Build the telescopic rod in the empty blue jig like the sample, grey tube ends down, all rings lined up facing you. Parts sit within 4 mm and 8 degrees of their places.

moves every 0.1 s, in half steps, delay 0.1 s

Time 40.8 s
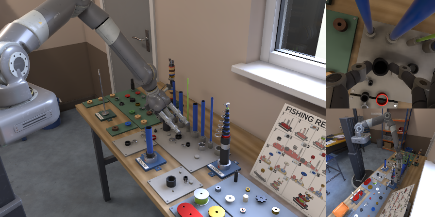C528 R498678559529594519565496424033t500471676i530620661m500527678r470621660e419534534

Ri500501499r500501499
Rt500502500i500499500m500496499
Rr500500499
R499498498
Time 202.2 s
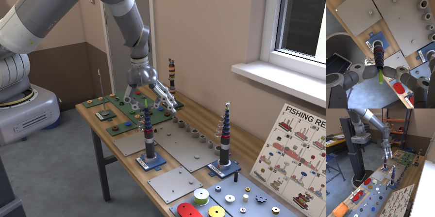C528 R481630500506600500599494491008t500482658i530602673m500514660r470602673e458502422

R500500500500536500500
R500500500500534500500i500496501
R500500500500520500500
hold
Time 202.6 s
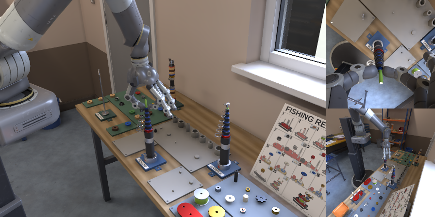C528 R481630500506600498594494467008t500482658i530595676m500513660r470598675e457499426

hold
R500498500t500505497m500492496r500499500
Rt500502499m500498499
Rt500499500m500501500r500501500
Rt500497500m500502500
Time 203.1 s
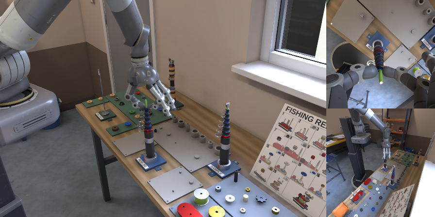C528 R481630500506600498594494466008t500482658i530594676m500514660r470597676e456499427

Rt500496500m500504500
Rt500495500i500512494m500507500r500509494
Ri500520489r500517489
Rr500519487
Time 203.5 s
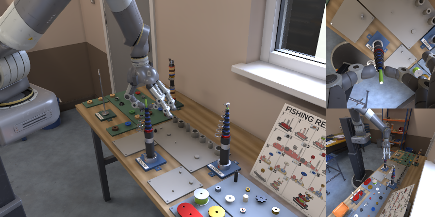C528 R481630500506600498594494466016t500478658i530597675m500518660r470600674e456499427

Rt500500499i500517489m500501500r500515489
R501494506t500499500i500512491m500502500r500510492
R501486515i500509493r500507495
R502508541500498500500
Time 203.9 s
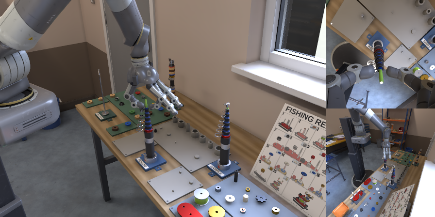C528 R481629501506600498594494466022t500476658i530621660m500522660r470621659e456498427

R504544569500496500500t500499500e550544558
R508568587498494501500e563564577
R509574589500494500500e557570584
R506574588501494497500e548570583
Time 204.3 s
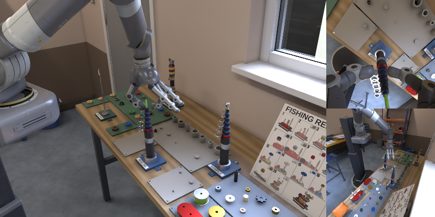C528 R482637514505600498595494469023t500476658i530624657m500522660r470624657e465507438

R505576586501494497500r500500499
R508578587502494499500
R508580587502494499500r500501499
R506582583502494499500
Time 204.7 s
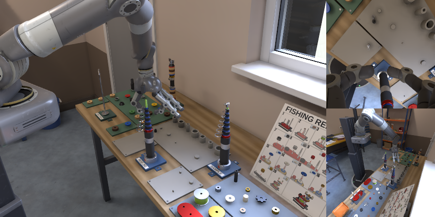C528 R483654533505600498596494473024t500476658i530624657m500523660r470623657e475524457

R504586580502494499500
R506584568504494498500e508586560
R507578552e504578547
R505562533501498497500
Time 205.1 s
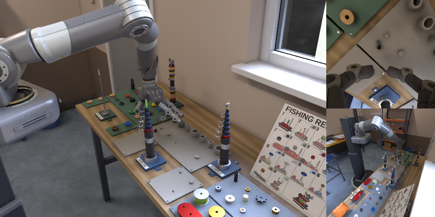C528 R484675552505600498597495478024t500476658i530624657m500523660r470625657e478547476

R502544519501498497500
R502526508
hold
hold
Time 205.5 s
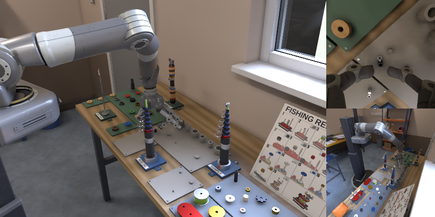C528 R485684555506600498598494479024t500476658i530624657m500523660r470625657e477552480

hold
R500512500
R502524499
R500526500
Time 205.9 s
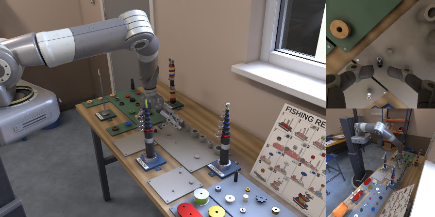C528 R485685555506600498598494479024t500476658i530624657m500523660r470625657e477553480

R501520502t500504500m500495499
R501514502t500505500
R500510500m500495500
Rt500503500m500495500
